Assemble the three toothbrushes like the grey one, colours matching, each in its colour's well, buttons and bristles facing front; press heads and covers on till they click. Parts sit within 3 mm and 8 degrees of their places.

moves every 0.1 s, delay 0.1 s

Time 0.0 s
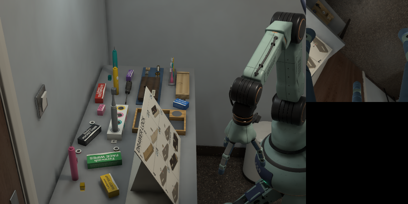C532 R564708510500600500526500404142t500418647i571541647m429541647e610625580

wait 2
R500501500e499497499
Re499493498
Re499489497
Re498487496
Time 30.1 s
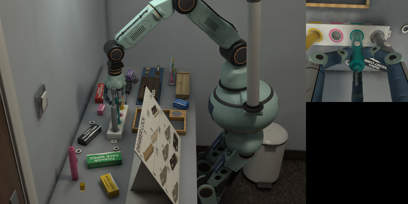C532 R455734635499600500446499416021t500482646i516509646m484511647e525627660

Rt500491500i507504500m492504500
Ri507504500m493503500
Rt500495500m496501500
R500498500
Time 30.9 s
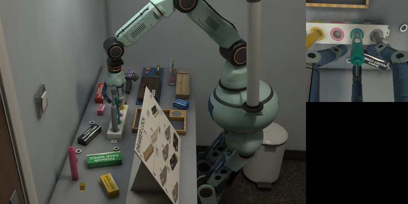C532 R455724635499600500446499416038t500473646i523514647m477514647e528623661

R500442500501501500500
R500442497501503500500
R500447487500512500500
R500458476500521499500
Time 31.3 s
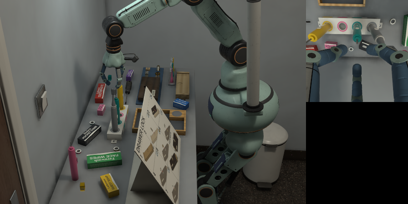C532 R455702634498600500443499418038t500473646i523514647m477514647e535618662

R500471462500527499500
R501484450500532499500
R502499446500534500500
R502512447500535500500
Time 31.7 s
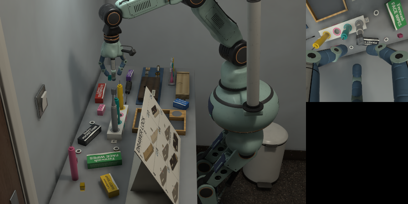C532 R455691616499600501414500450038t500473646i523514647m477514647e532622653

R502530455499537500500
R501546466499537500500
R501557478499535500500
R501562487499530500500
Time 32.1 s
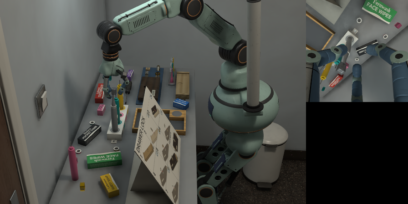C532 R456710597500600501400500509038t500473646i523514647m477514647e527631643

R501563495499518500500
R501564499
R500561501
R500557501
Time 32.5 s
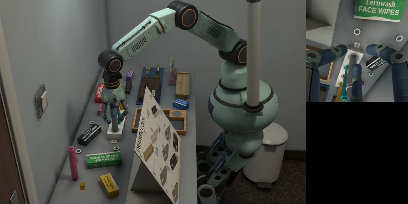C532 R456734596501600500403501525038t500473646i523514647m477514647e522640640

R500545501
R501532501
R501516501
R500504500
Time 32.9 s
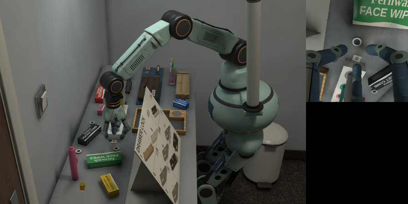C532 R456752596500600500403500524038t500473646i523514647m477514647e519647638

hold
R500500500
R500502500
R500510501
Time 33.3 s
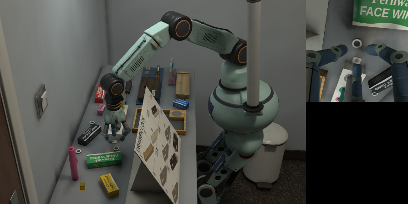C532 R456753596500600500403500524038t500473646i523514647m477514647e519647638

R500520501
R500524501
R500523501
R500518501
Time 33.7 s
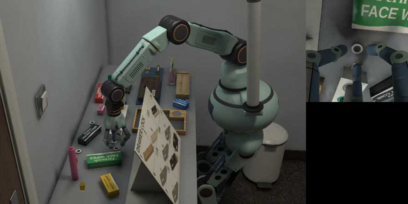C532 R456762597500600500403500524038t500473646i523514647m477514647e516652637

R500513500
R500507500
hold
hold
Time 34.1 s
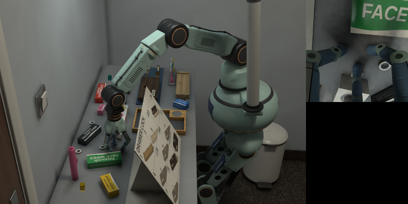C532 R456765597500600500403500524038t500473646i523514647m477514647e515654636

hold
hold
R500487499
R500473499
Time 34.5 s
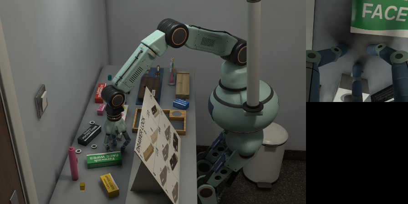C532 R456761596500600500403500524038t500473646i523514647m477514647e516652636

R500469500
R501473501
R500484500
hold
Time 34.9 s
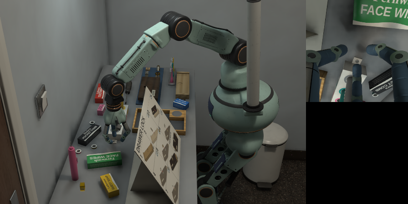C532 R456752597500600500403500524038t500473646i523514647m477514647e519646638

hold
hold
R500489500
R500475500
R500460500
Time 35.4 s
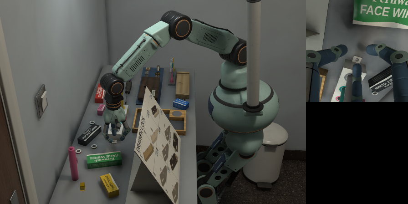C532 R456749597500600500403500524038t500473646i523514647m477514647e520644639

R500449500
R500440500
R500438500
R500441499
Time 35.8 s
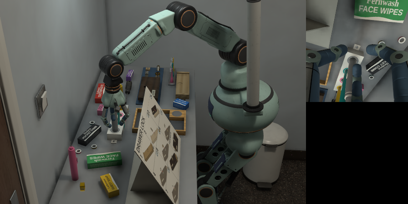C532 R457726597500600500403500524038t500473646i523514647m477514647e526634642

R499447499501501500500
R492460501501503500500
R485477503500504500500
R477501504500507499500
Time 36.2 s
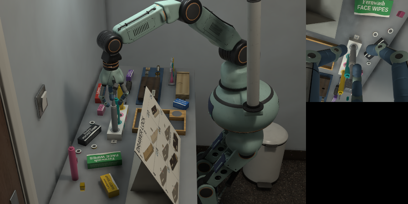C532 R454704597499600500404499528038t500473646i523514647m477514647e526633643

R471522505500511499500
R466539505500515500500
R464548506500518501500
R468554506500518501500
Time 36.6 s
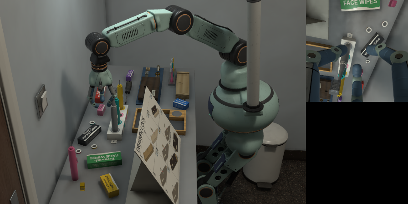C532 R441716599501600500411500545038t500473646i523514647m477514647e515650640

R475558505500517501500
R485560502500512501500
R494556501500506501500
R499546501
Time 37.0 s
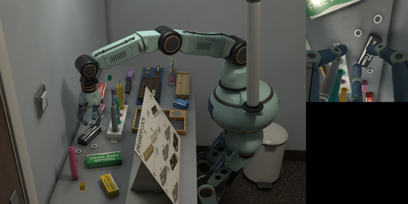C532 R432741601500600500422500562038t500473646i523514647m477514647e508667639

R500532500
R500517500500500500500
hold
hold
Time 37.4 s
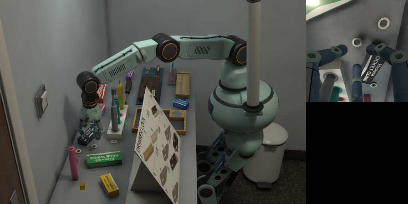C532 R432753601500600500423500563038t500473646i523514647m477514647e508671639

hold
R500510499500497500500t500503501i498499500m502499500
R501520499500495500500t500506498i490494496m509495496
R501524499500494500500t500502500i499499500m502499500
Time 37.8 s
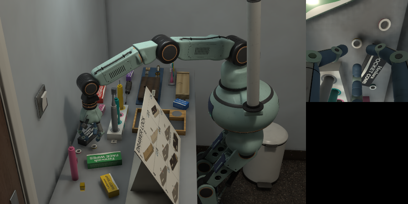C532 R432757601500600500420500560032t500476646i520512646m480512646e507673638

R501522500500495501500
R500518500
R500512500500499500500
R500506500
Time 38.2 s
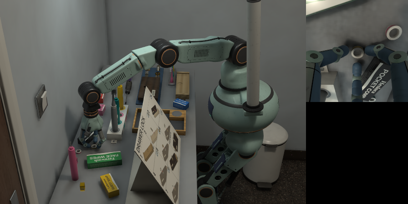C532 R432765601500600501417500556032t500476646i521512647m479512646e507677638

hold
hold
R500500500
Rt500504500i495497500m504498500
hold
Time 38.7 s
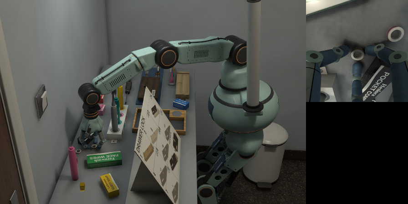C532 R432765601500600500417500556029t500478646i519511647m481511647e507678638

Rt500504500i495497500m504497500
Rt500504500i495497500m504497500
Rt500504500i495497500m504497500
Rt500504500i495497500m504498500
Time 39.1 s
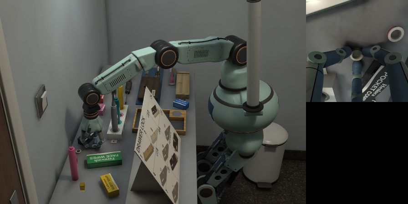C532 R432765601500600500417499556020t500481647i515509647m484509647e507678638

Rt500502499i496498498m503498498
Rt500505497i491495494m508495495
Rt500507496i489494493m511494494
Rt500504498i495497497m506497497
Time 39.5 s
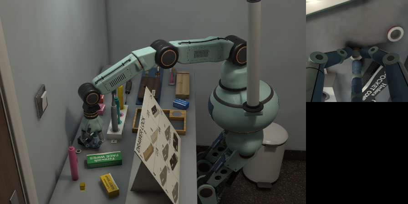C532 R432765601500600500417499556010t500486644i510506644m489506645e507677638

R500500500i496498498
R500491501t500502500i495497498m505498498
R499479505t500503499i494497497m506497497
R497466516t500505498i493496497m507496497
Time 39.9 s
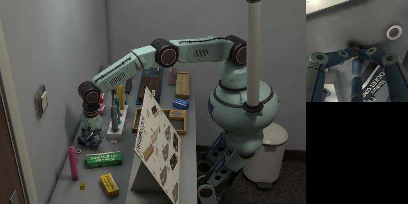C532 R432760602500600500417499556009t500485645i509505644m490506644e507674639

R495460529t500506497i493496496m507496496
R492457539t500507497i492495495m508495495
R491458545i491495494m509495494
R494458549
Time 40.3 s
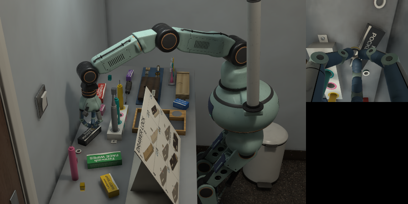C532 R429742618499600500417499556009t500485645i509505644m490506644e508659648

R500460549
R508463550
R516465551
R526470549500500499500
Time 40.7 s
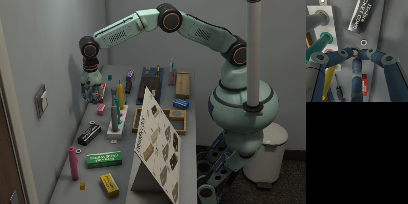C532 R432726640499600500417499556009t500484646i509505644m490506644e513641661

R533473546
R538474542
R540477537
R535483530
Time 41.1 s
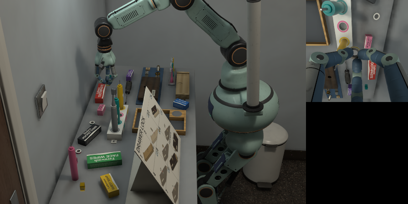C532 R450714660499600500417500556009t500484646i509505644m490506644e528622671

R527490523
R516501514
R507510506
R502509501
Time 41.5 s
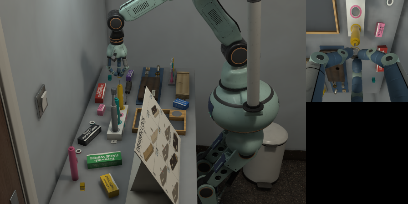C532 R456714665500600500417500556009t500484646i509505644m490506644e535616674

hold
hold
hold
R498501500
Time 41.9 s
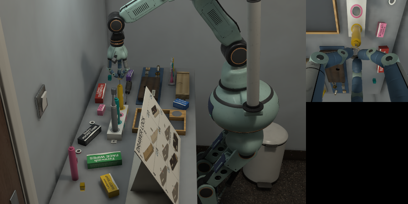C532 R456715665500600500417500556009t500484646i509505644m490506644e534617674

R498503501499500501500
R499503501
R499503501
R499507500
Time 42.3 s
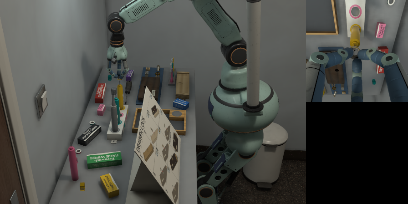C532 R456716666499600499417500556009t500484646i509505644m490506644e534617674

R500510500
R500512500
R500513500
R500511500
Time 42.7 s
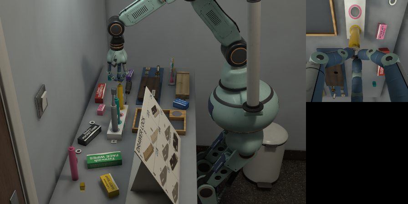C532 R456722666499600499417500556009t500484646i509505644m490506644e532618674

R500508500
R500507500
R500507500
hold
